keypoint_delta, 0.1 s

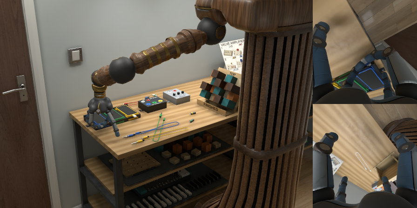R 671 654 2333, 0 100 0, -83 0 -55, 195, tips 0 -110 179, 109 0 179, 0 109 179, -109 0 179. L -303 902 1802, -3 100 3, -67 0 -75, 10, tips 0 15 162, 128 0 170, 0 -15 162, -108 0 180. Base. Camera 938, 0 39 92, 100 1 0

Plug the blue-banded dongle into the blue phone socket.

R500500500500500500500500500i500500500m500500500r500500500 L519491509499499520490499501t500497498i496500503m500502498r490500496 B500500500
